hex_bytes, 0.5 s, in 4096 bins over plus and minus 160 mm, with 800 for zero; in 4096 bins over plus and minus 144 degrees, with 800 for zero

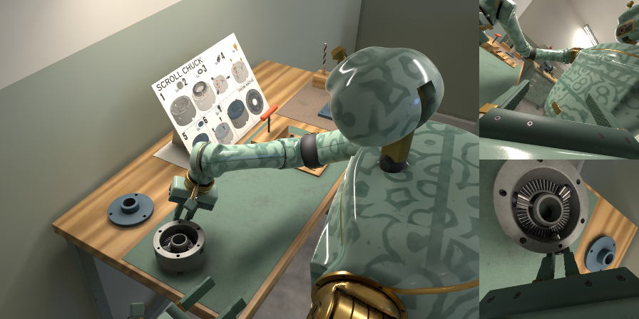R -169 849 838, -40 92 -1, -91 -40 -7, 17. L -49 723 520, 73 -21 65, 51 -47 -72, 110. Base. Camera 897, -1 62 79, 100 2 0

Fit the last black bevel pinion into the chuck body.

7EB7F97FD800800800B63800800800800800800000800800800
